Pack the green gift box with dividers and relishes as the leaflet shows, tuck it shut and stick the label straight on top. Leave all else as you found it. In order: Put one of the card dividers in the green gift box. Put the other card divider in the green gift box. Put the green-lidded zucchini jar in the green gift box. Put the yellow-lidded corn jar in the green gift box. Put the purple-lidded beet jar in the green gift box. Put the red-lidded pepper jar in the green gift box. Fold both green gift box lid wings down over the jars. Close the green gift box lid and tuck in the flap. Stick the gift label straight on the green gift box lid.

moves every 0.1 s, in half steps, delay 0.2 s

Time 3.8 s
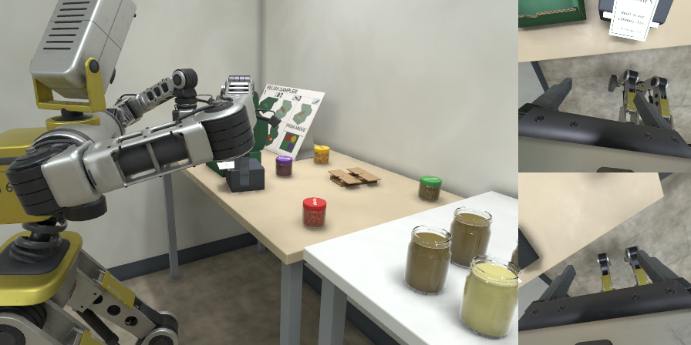C519 R489581474500600500519500402110e487536402 L444582542500600500519500402110e386557573

hold
R500496500 L500496500
R500486500e500486500 L500486500e500486500
R500472500e500470500 L500472500e500472500
R500458500e500460500 L500460500e500460500
R500450500e498454500 L500450500e500450500
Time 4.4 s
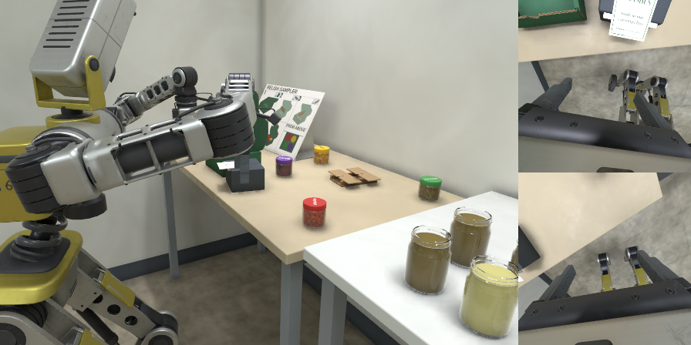C519 R489579474500600500519500402110e487535402 L444579542500600500519500402110e386555573

R500454500e498458500 L500452500e500452500
R500464500e500464500 L500462500e500462500
R500462500e500464500 L500462500e500462500
R500464500e500464500 L500466500e500464500
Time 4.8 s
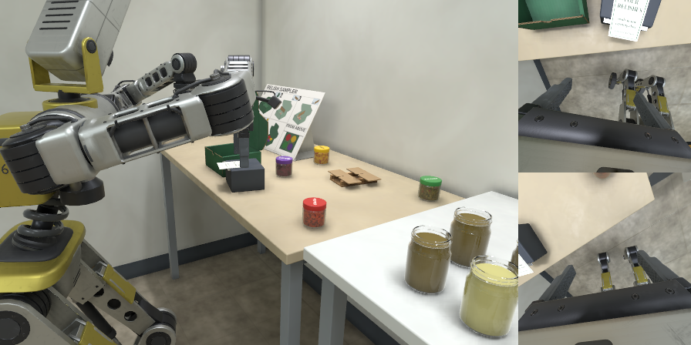C519 R489569474500600500519500402110e487525402 L444569542500600500519500402110e386546573

R500464500e500464500 L500466500e500464500
R500464500e500464500 L500464500e500462500
R500466500e500466500 L500464500e500464500
R500468500e502468500 L500468500e500470500
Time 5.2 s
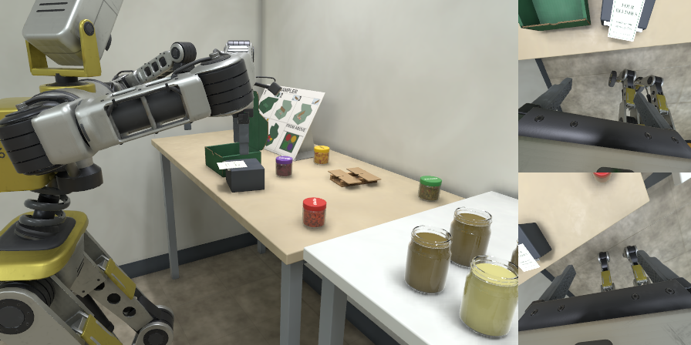C519 R489561474500600500519500402110e487518402 L444562542500600500519500402110e386538573

R500462500e500462500 L500462500e500464500
R500462500e500460500 L500462500e500462500
R500464500e500462500 L500464500e500464500
R500472500e502466500 L500472500e500472500
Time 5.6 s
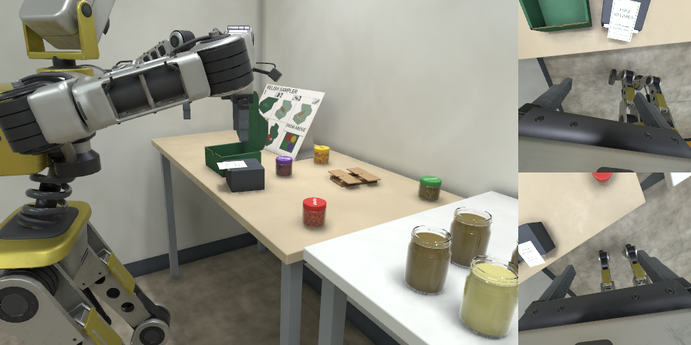C519 R489553474500600500519500402110e487510403 L444553542500600500519500402110e386530573

R500484500e502478498 L500484500e500484500
Le498496500
hold
hold
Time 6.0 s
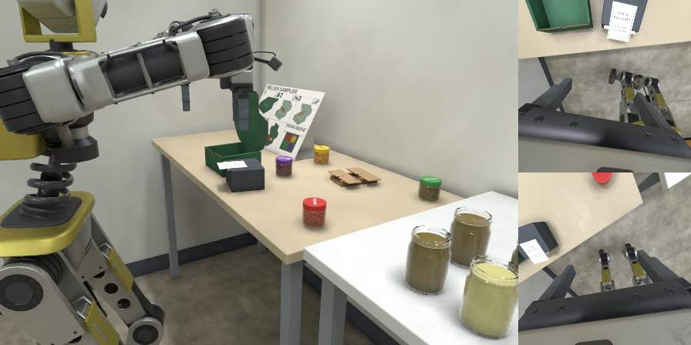C519 R489548474500600500519500402110e487503402 L443549542500600500519500402110e386524573

hold
hold
R498498500502502502500
R492500503505504505500
R487500506507506511500e501502494
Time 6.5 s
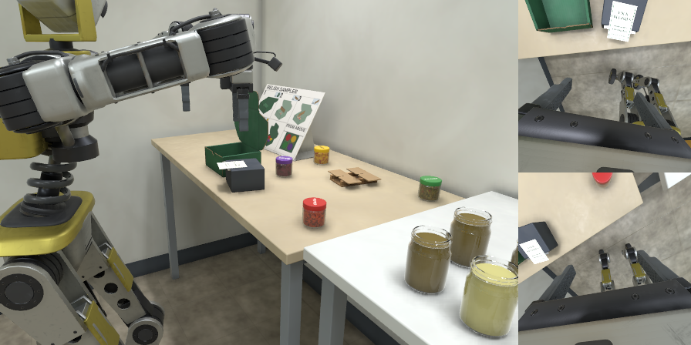C519 R489548474500600500518500402110e487503402 L444549542500600500519500402110e386524573

R481500510510508515500e501498492
R475498511512510519500e501496490
R469494514515514522500e502500484
R468490516516518528500e503504479
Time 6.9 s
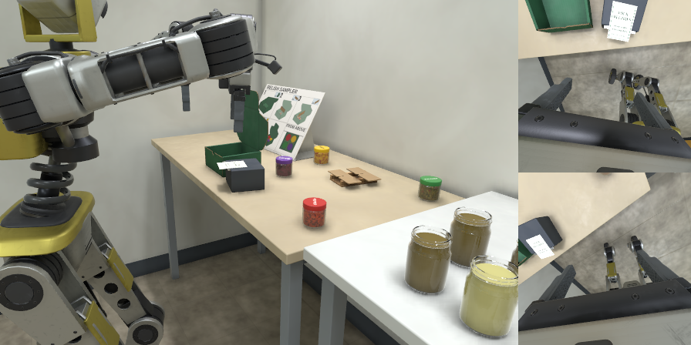C519 R486548476491599507513508401110e488503401 L444549542500600500519500402110e386524573

R464484521518520532500e503502479
R461478523521524538500e503502475
R459468525521528542500e502504471
R463458527522534548500e502504469
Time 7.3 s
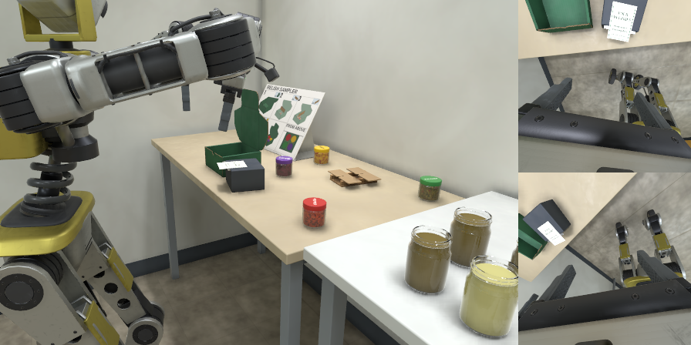C519 R478546480472594522496522402110e488503397 L444549542500600500519500402110e386524573

R467448528521538552500e502504466
R473436530521540556500e501506464
R484426530520544562500e499502462
R500418528519546568500e499506460
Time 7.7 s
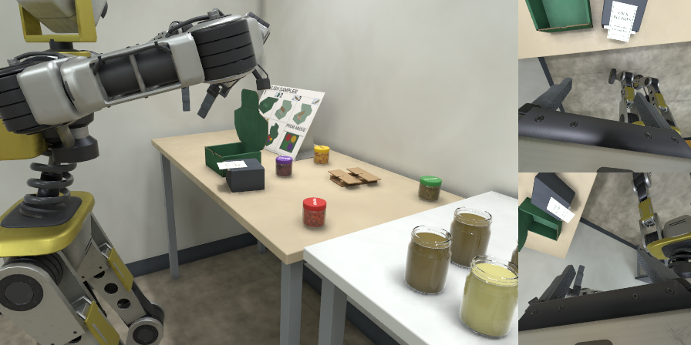C519 R471536486450574546461529412110e489504390 L444548542500600500519500402110e386524573

R515410526517550572500e499510460
R535406522516552577500e497508456
R554408513514554581500e494506454
R575412505513556585500e492506451
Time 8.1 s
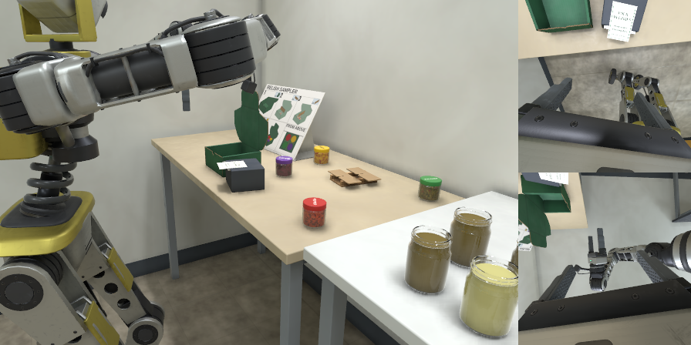C519 R472517492444537574423508437110e488504382 L444549542500600500519500402110e386524573

R594422494509556592500e492512453
R611436484508554594500e490510455
R623454470508554596500e488508455
R630476458506554600500e486510453
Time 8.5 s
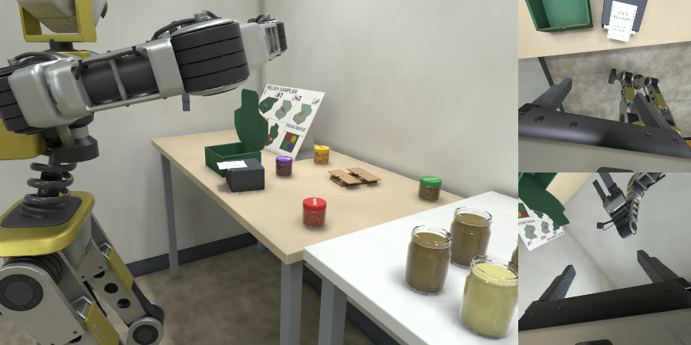C519 R489499492469500595415455472110e487506372 L444549542500600500519500402110e386524573

R630498445507552602500e484508454
R625520434505550602500
R611540424505548604500
R592560416505546604500
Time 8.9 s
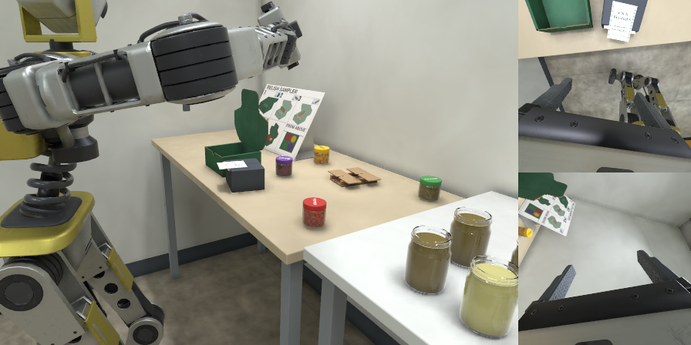C519 R517496482514488598464407494110e484507362 L444548542500600500519500402110e386524573

R574574412505546602500e476508455
R553578409504546600500e474508455
R526582404502544598500e470500455
R502564405499542589500e469492460
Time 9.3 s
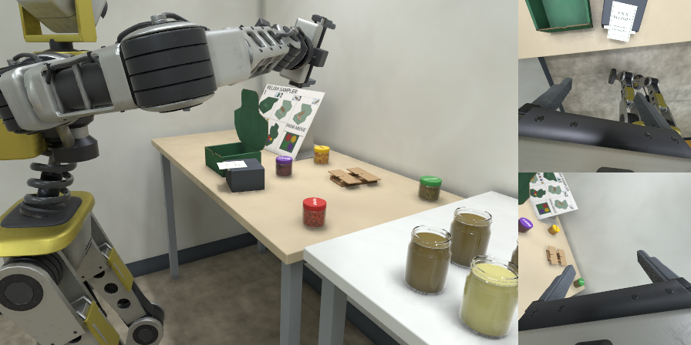C519 R536509463549511586538408490110e479508352 L444549542500600500519500402110e386524573

R481546410495538575500e467488462
R466528418494534563500
R456518423491532554500
R448512426490528548500
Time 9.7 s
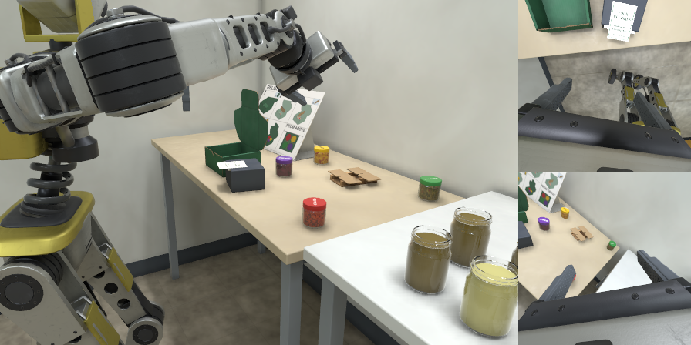C519 R535522443556545570580447471110e472507342 L444549542500600500519500402110e386524573

R445510430489526544500
R441508435489524540500
R440506439488522536500
R441504445490520533500
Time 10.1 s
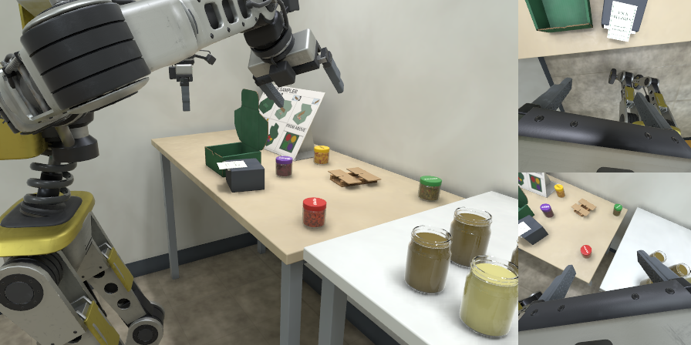C519 R524525427548569555586475456110e465504336 L444549542500600500519500402110e386524573

R443504451490518530500
R448504454489516526500
R453502460491512521500
R460502467492510517500e483492492
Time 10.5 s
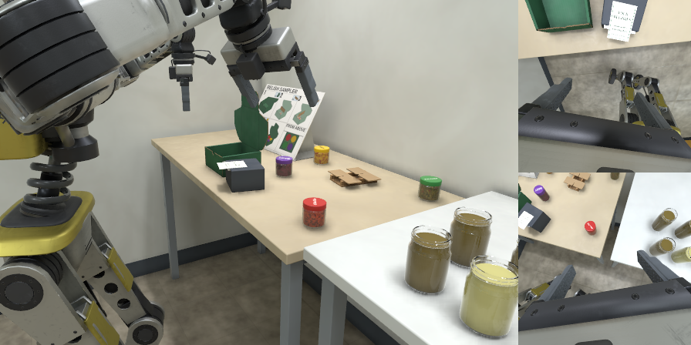C519 R510527415537583542582492444110e459504331 L444549542500600500519500402110e386524573

R466500472492508513500
R473500477493506511500
R480500484495504509500
R489500489497504506500
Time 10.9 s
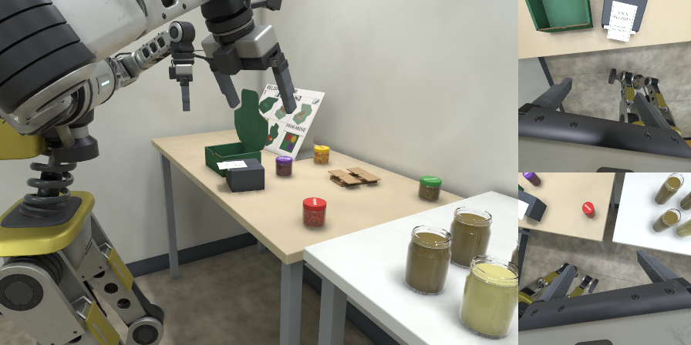C519 R502527408529589535579498438110e455503329 L444549542500600500519500402110e386524573

hold
hold
hold
B500500503
B500500510
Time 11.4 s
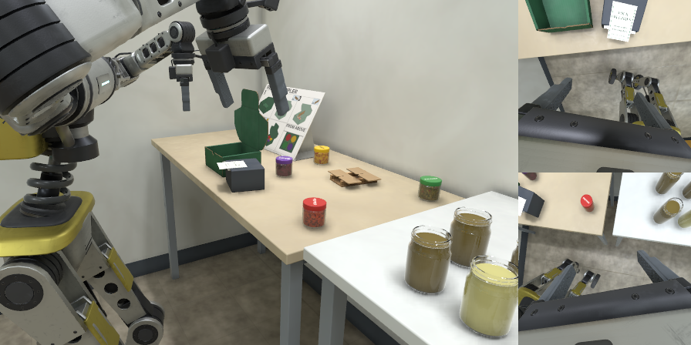C519 R500527406527591533577500436110e454503328 L444549542500600500519500402110e386524573

B500500520
B500500530
R500500502 B500500540
L498500500 B500500549
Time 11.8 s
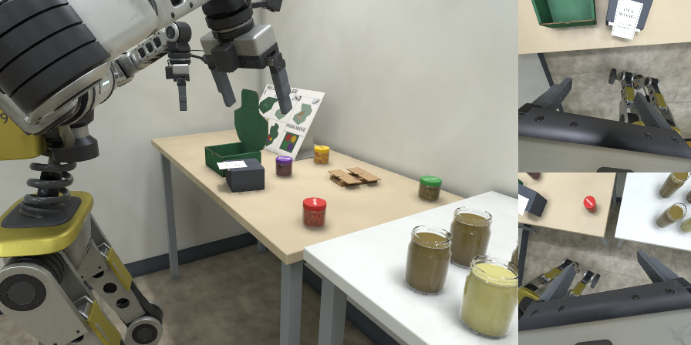C519 R501527410525591534580500440110e457503330 L439549544500600500523500403110e382524573

B500500557
B500500563
B500500569
R500500502 B500500574
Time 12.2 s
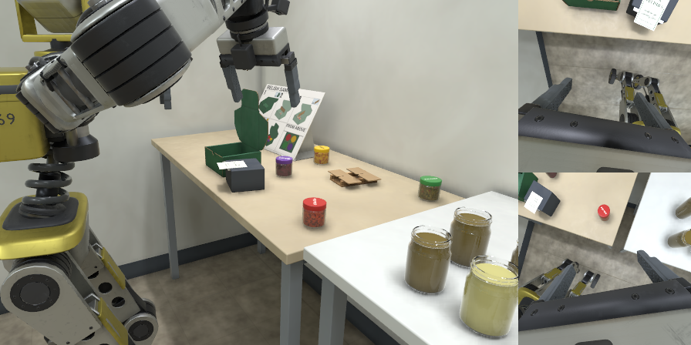C519 R505527428520591537588500453110e473503341 L423549550500600500538500407110e363524570

R498500502500498500500 B500500577
L498500500 B500500579
B500500580
B500500579
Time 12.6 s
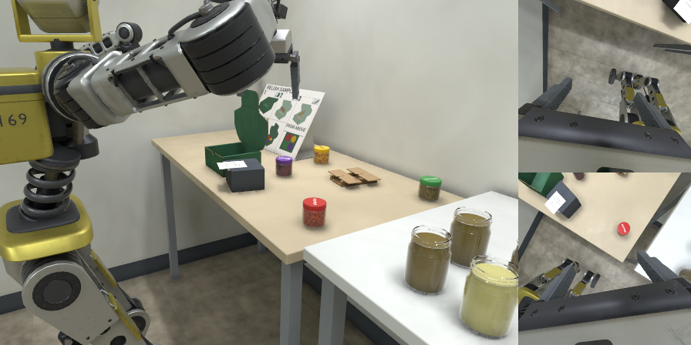C519 R505527453510591541597500475110e493503361 L398549554500600500557500418110e336524560

B500500577
B500500574
B500500570
B500500564
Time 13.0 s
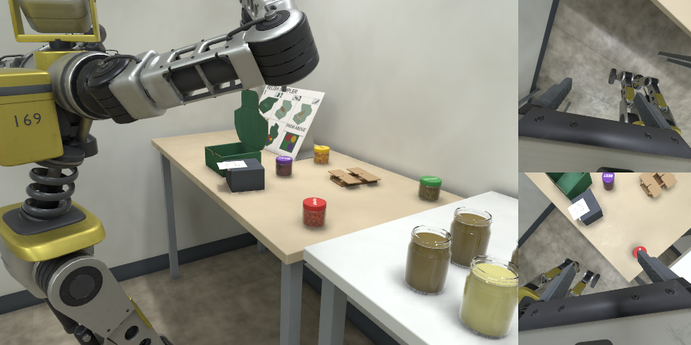C519 R499527480500591542600500499110e510503387 L371548552500600500575500434110e310525543

B500500557
B500500549
R502500500 L502500502 B500500541
B500500532
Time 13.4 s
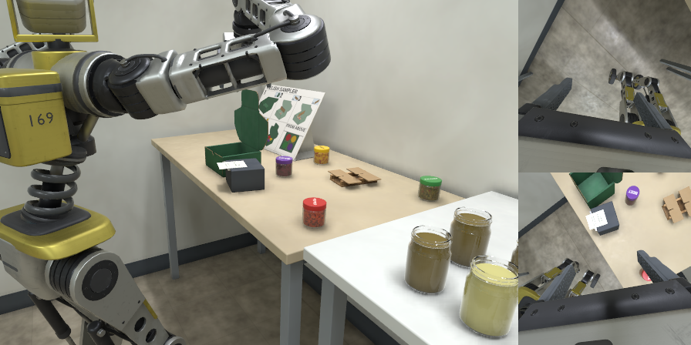C519 R490527499493591541599500517110e519503411 L351549545500600500586500449110e292525525

R502500498 B500500522
B500500511
R502500498500502500500 L502500500 B503500502
B511500496
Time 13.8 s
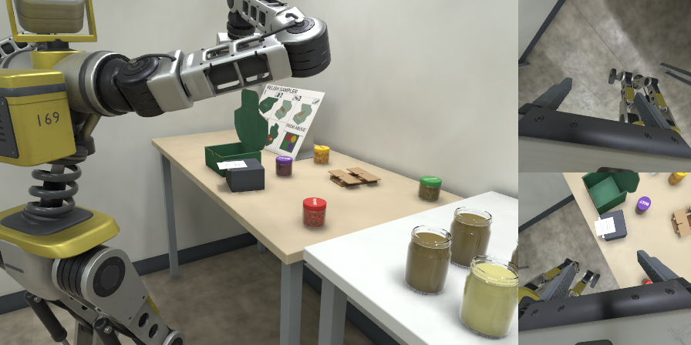C519 R485527507489591540597500526110e521503424 L342549542500600500590500457110e284524514

B523500492
B536500489
B546499486
B554499483
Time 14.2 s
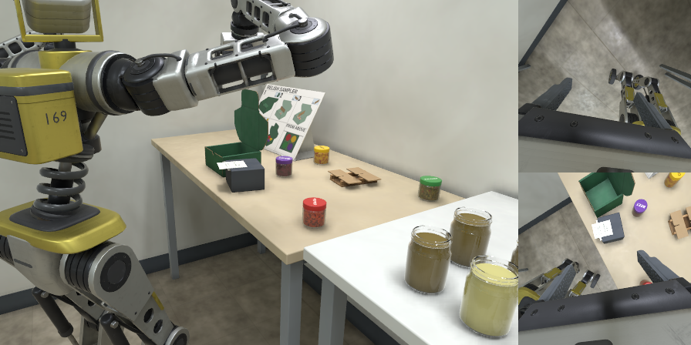C519 R489527511490591541597500523110e523503427 L347548548500600500590500456110e286523519

B560499480
B564499479
B564499479
B562499480
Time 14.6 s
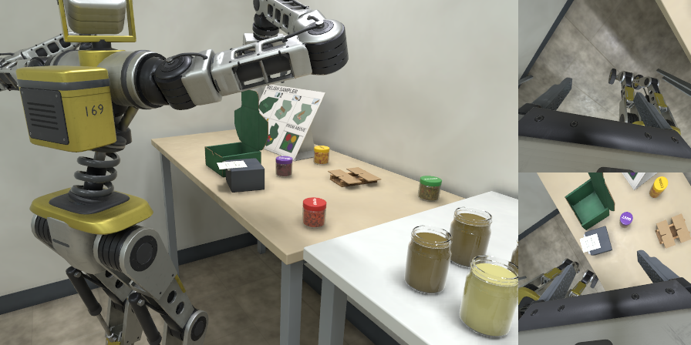C519 R504527527492591541598500518110e532503440 L364549572500600500587500451110e300523544

B558499482
B552499484
B543499486
B532499489
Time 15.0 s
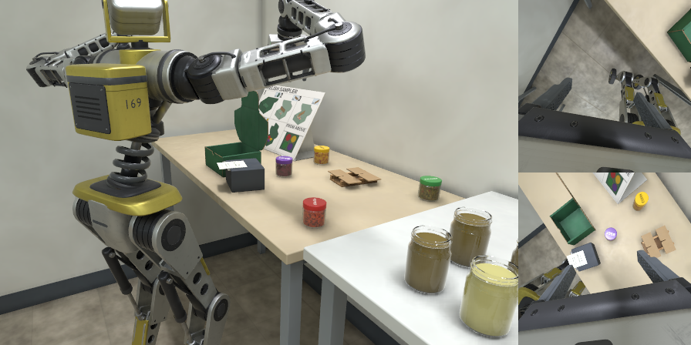C519 R521527545495591542599500512110e544503456 L384549598500600500584500446110e319523574

B521500493
hold
hold
hold
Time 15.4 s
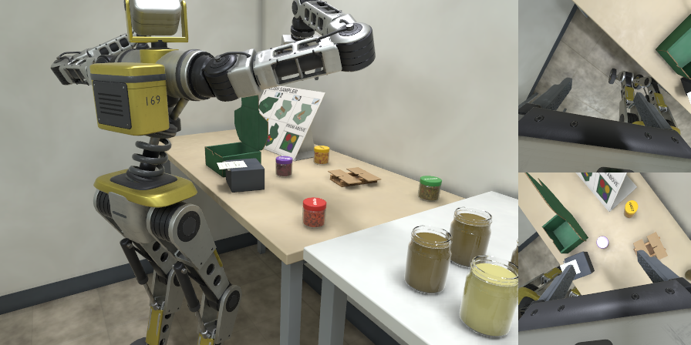C519 R530527552496591542600500509110e552503465 L394549609500600500582500443110e331523590

hold
hold
hold
hold
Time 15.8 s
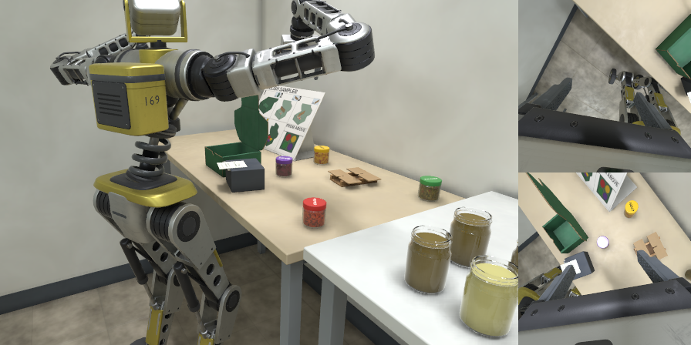C519 R529527552496591542600500510110e552503465 L394549609500600500583500444110e330523590

R524538499494496499493 L527510493501514496500
R548578500488492498487 L557522485503530494500
R560594498483490496500 L570524481505536493500
R558590499483490496493 L570524481505536491500
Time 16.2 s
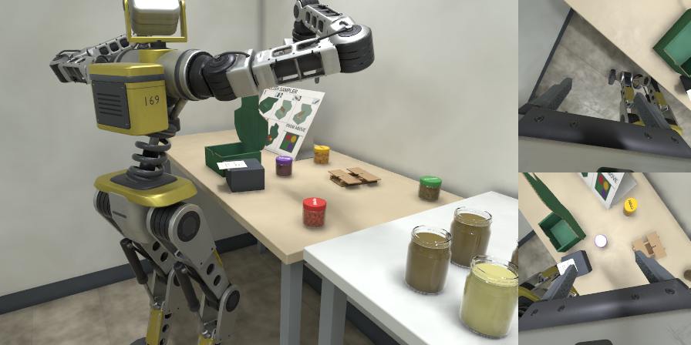C519 R532533552496592539599500512097e552504464 L397550608502600501578499438110e331521590

R556588499483492496500 L568526483503536492500
R558590499485492496494 L568524483503536492500
R558590499485492496500e504510520 L570524481505536491500
R558590499483490496493 L570524481505536489500
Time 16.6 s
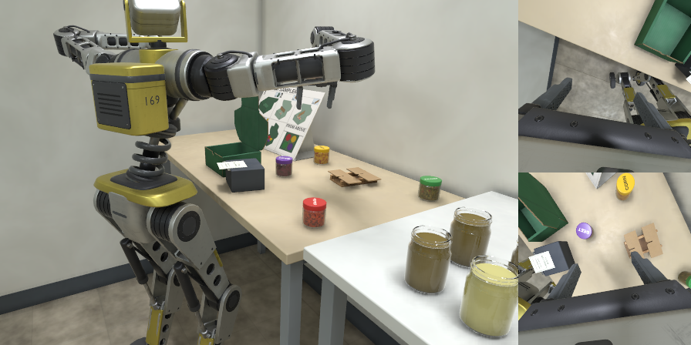C519 R545553552496596527598499519084e553510466 L412556604507600503559498419110e336500592

R559588501485490496500 L568524481505536489500
R558590499485492496494 L568524481505536489500
R558588499485492494500 L570524481503536492500
R556588499483490494493 L570524481503536492500
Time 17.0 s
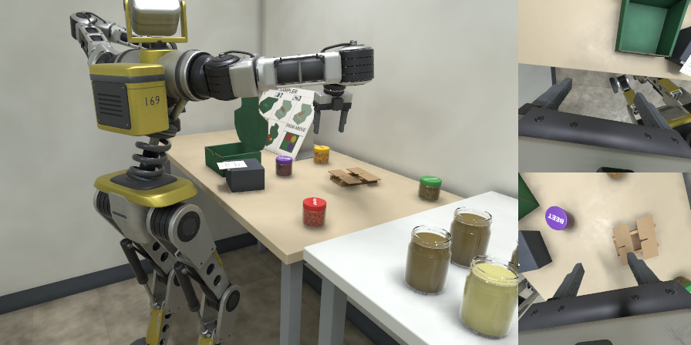C519 R558572552497599515597500526071e554513471 L427561600514599503536498407110e348487597

R558588499483490496500e504520552 L570526479505536489500
R554582499485492496500e502518550 L564524480505534489500e562498527
R534552500 L541514487501522494500
hold
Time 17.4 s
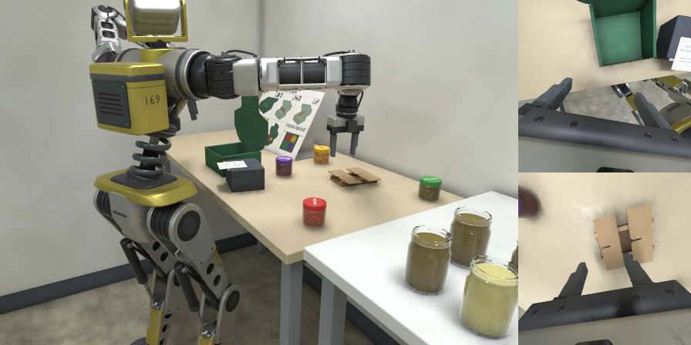C519 R571592551499600502595500533064e556518481 L442566596521598502510500400110e364482603

hold
hold
R500530500
R500558498
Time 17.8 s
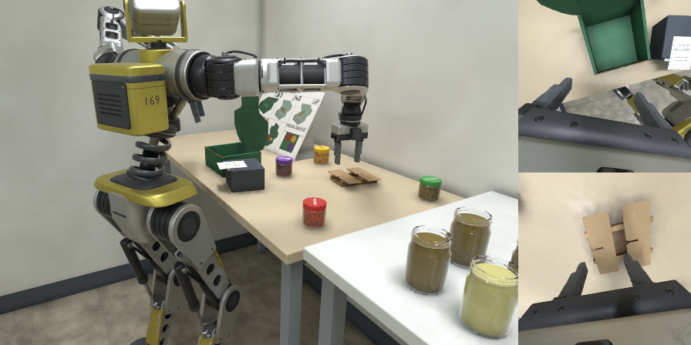C519 R573596551500600500594500534064e556520485 L445567595523597501503500400110e369482605

R498562496500498500500
R498550498
R498538500
R500528500
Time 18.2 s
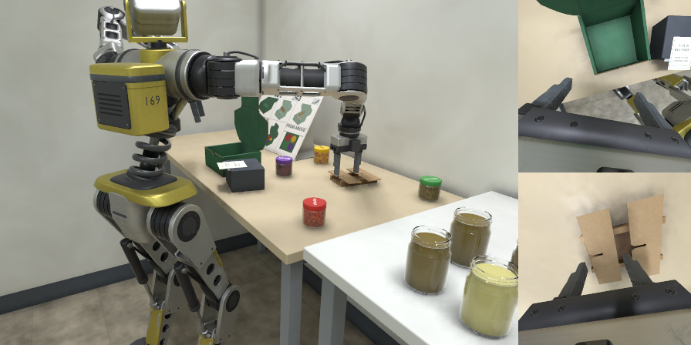C519 R573607551500600500594500534064e556523486 L445567595523597501503500400110e368482605

hold
R500504500
hold
R500500500498500500477
